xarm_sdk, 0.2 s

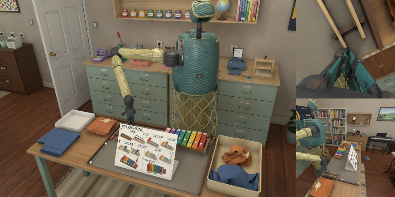R 234 -587 32, 0 -1 -100, -90 -44 1, 9. Base. Camera 2045 -274 1266, -87 -7 -48, -6 100 -5
arm.set_servo_cartesian([234.3, -587.1, 32.2, 179.6, -0.2, -64.0])
arm.set_gripper_position(69)
base.move(0.0, 0.0, 0.0)

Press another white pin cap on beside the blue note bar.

arm.set_servo_cartesian([233.9, -586.7, 34.2, 179.6, -0.2, -64.0])
arm.set_gripper_position(1)
base.move(0.1, -0.1, 0.0)
